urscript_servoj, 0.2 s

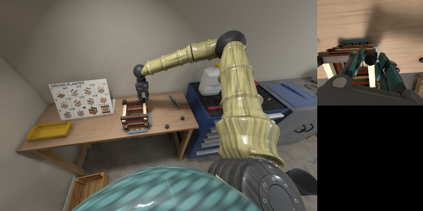R joints 111 42 53 101 102 65 -89, 759 -231 179, 0 0 -100, -64 -77 0, 40. Torso joints 791. Base. Head -27 46. Camera 122 -37 780, 62 -32 -72, -45 -89 0
servoj([1.9377, 0.7414, 0.9227, 1.7659, 1.7797, 1.1421, -1.5549])
rq_move(163)
set_torso([0.791])
set_base([0.000, 0.000, 0.0000])
set_head([-0.4719, 0.8033])

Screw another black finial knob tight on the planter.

servoj([1.9198, 0.7504, 0.9499, 1.7635, 1.7675, 1.1607, -2.0011])
set_base([0.000, 0.000, 0.0001])
